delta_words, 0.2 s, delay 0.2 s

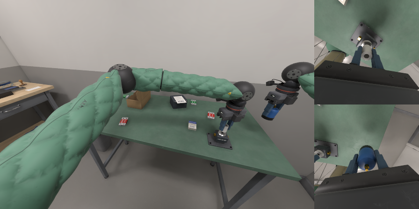R 591 332 445, 0 100 0, 98 0 19, 45. L 355 399 405, 0 100 0, 99 0 15, 27. Base. Head -9 31. Camera 1404, 0 53 85, 100 1 0

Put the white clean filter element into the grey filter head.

R right 0 close 10 L down 11 close 27 B500500500 E500500
